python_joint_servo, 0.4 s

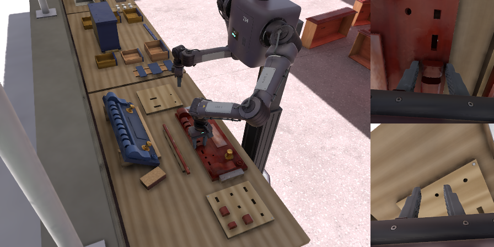R joints -21 1 8 112 64 -94 -44, 291 -340 104, 0 0 -100, 44 90 0, 37. L joints 49 33 -93 90 -62 -33 49, 360 117 39, 0 0 -100, 100 0 0, 44. Torso joints 945. Base. Camera 827 1035 1137, -28 -68 -68, -93 38 1
right.servo_j([-0.368, 0.020, 0.136, 1.963, 1.111, -1.643, -0.773])
right.gripper.move(0.037)
left.servo_j([0.863, 0.581, -1.624, 1.574, -1.076, -0.573, 0.856])
left.gripper.move(0.044)
torso.move(0.945)
base.move(0.000, 0.000, 0.000)

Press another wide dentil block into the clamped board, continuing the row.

right.servo_j([-0.369, 0.021, 0.135, 1.964, 1.112, -1.643, -0.772])
left.servo_j([0.903, 0.656, -1.580, 1.694, -1.176, -0.560, 0.920])
